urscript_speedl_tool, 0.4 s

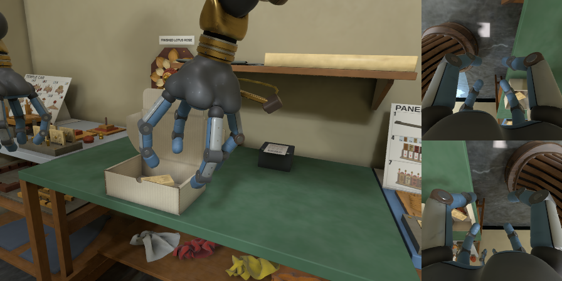R -36 162 436, -23 97 8, -90 -18 -40, 98, tips 0 -59 179, 60 0 179, 0 59 179, -59 0 179. L -488 203 634, 13 99 -5, -39 10 92, 68, tips 0 44 179, 43 0 179, 0 -44 179, -43 0 178. Base. Camera 360, 1 27 96, 100 -4 0

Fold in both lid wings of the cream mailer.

speedl(in_tool([-0.012, -0.012, -0.002, 0.00, 0.00, 0.00]), a=5) # right
rq_move(131) # right
set_thumb([0.000, 0.007, 0.000]) # right
set_index([-0.007, 0.000, 0.000]) # right
set_middle([0.000, -0.008, 0.000]) # right
set_ring([0.007, 0.000, 0.000]) # right
speedl(in_tool([-0.017, 0.005, -0.003, 0.00, -0.01, 0.00]), a=5) # left
rq_move(167) # left
set_thumb([0.000, 0.000, 0.000]) # left
set_index([-0.005, 0.000, -0.002]) # left
set_middle([0.000, 0.004, -0.001]) # left
set_ring([0.000, 0.000, 0.000]) # left
set_base([-0.001, 0.000, 0.000])
